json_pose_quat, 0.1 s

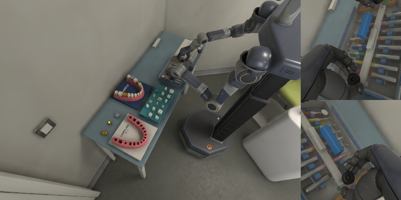R 465 -156 71, 0 0 -100, 89 46 0, 31, tips 14 23 124, 24 69 125, 6 70 125, -10 41 61, -22 40 55. L 471 68 73, 0 0 -100, -67 75 0, 25, tips 22 -27 124, 24 -67 125, 5 -67 125, -10 -43 56, -22 -42 51. Base. Camera 253 869 1025, 24 -48 -84, -89 -45 0
{"right": {"position": [0.465, -0.156, 0.071], "rotation": [0.001, -0.521, -0.853, 0.002], "gripper": 0.031, "thumb": [0.014, 0.023, 0.124], "index": [0.024, 0.069, 0.125], "middle": [0.006, 0.070, 0.125], "ring": [-0.010, 0.041, 0.061], "little": [-0.022, 0.040, 0.055]}, "left": {"position": [0.471, 0.068, 0.073], "rotation": [0.003, 0.356, -0.934, 0.001], "gripper": 0.025, "thumb": [0.022, -0.027, 0.124], "index": [0.024, -0.067, 0.125], "middle": [0.005, -0.067, 0.125], "ring": [-0.010, -0.043, 0.056], "little": [-0.022, -0.042, 0.051]}, "base": [0.000, 0.000, 0.000]}

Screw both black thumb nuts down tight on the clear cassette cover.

{"right": {"position": [0.466, -0.157, 0.072], "rotation": [0.003, -0.373, -0.928, -0.002], "thumb": [0.014, 0.023, 0.125], "index": [0.024, 0.069, 0.126], "ring": [-0.010, 0.041, 0.063], "little": [-0.022, 0.040, 0.058]}, "left": {"position": [0.471, 0.068, 0.074], "rotation": [0.003, 0.420, -0.907, 0.000], "gripper": 0.028, "thumb": [0.018, -0.025, 0.124], "index": [0.024, -0.068, 0.125], "middle": [0.006, -0.069, 0.125], "ring": [-0.010, -0.040, 0.059], "little": [-0.021, -0.039, 0.054]}}
